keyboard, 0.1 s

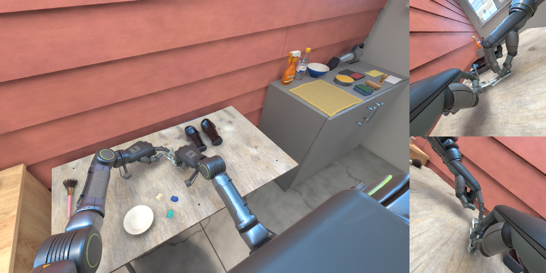R -111 715 549, -25 91 32, -63 -40 67, 0, tips 19 51 146, 29 62 149, 6 59 148, -12 50 72, -26 47 65. L -235 715 569, 25 93 27, -61 37 -70, 0, tips 39 -93 113, 34 -131 145, 6 -48 76, -12 -44 70, -26 -45 65. Camera 738, 0 70 72, 100 0 0

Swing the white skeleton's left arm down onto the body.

L> f3
